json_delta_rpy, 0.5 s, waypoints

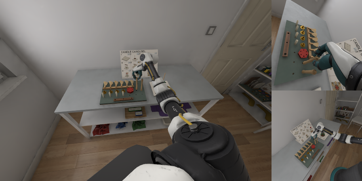R 580 -444 175, 0 0 -100, 87 50 0, 11, tips 15 34 124, 24 60 125, 6 60 125, -9 40 60, -21 40 54. Base. Head -36 45. Camera 72 -53 683, 56 -41 -72, -59 -81 1

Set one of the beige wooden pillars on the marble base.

{"arm": {"position": {"x": -11.8, "y": -100.5, "z": 52.6}, "rotation": {"roll": 0.1, "pitch": 0.1, "yaw": -21.9}, "grip": 0.00, "thumb": {"thumb_x": 0.6, "thumb_y": 8.6, "thumb_z": -2.0}, "index": {"index_x": -0.9, "index_y": -4.7, "index_z": -1.2}, "middle": {"middle_x": -0.5, "middle_y": -4.5, "middle_z": -1.4}, "ring": {"ring_x": -0.5, "ring_y": 1.3, "ring_z": -3.7}, "little": {"little_x": -0.2, "little_y": 1.2, "little_z": -3.1}}, "base": {"forward": 0.0, "left": 0.1, "turn_left": 0.0}}
